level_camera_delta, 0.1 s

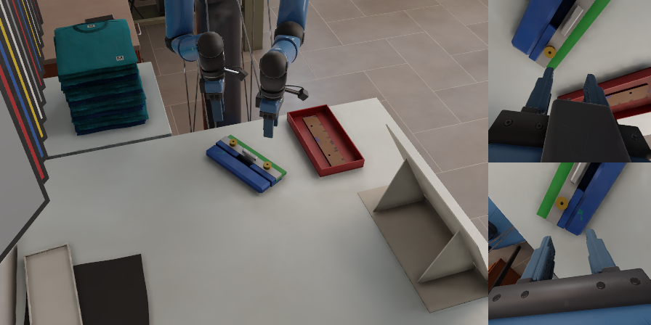R -79 1034 1262, 8 98 -17, -5 -17 -98, 46. L 79 1034 1191, 0 100 -2, 29 2 96, 46. Camera 1186, 0 70 71, 100 0 0

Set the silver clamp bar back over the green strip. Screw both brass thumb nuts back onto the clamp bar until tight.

done
